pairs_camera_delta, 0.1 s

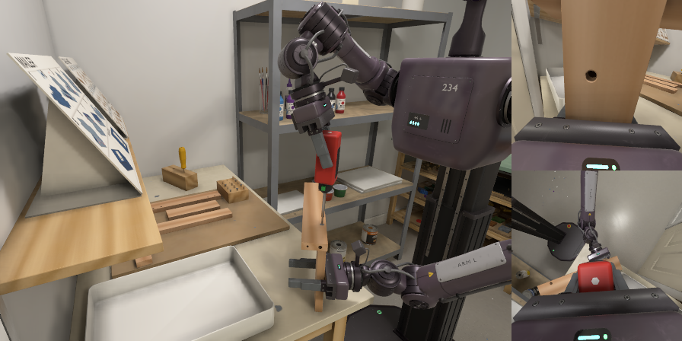R 153 -26 605, 35 92 19, -44 34 -83, 42. L 92 249 707, -99 -2 12, 12 -36 93, 59. Base. Camera 574, -1 -93 -36

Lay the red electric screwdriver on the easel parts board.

R: position x=-1 y=+5 z=+1 rotation rx=+0.2 ry=+2.1 rz=+0.8 grip=-10 | L: position x=-2 y=+0 z=-1 rotation rx=+0.9 ry=-1.7 rz=-1.6 grip=-10 | base forward=+0 left=+0 turn_left=+0.0
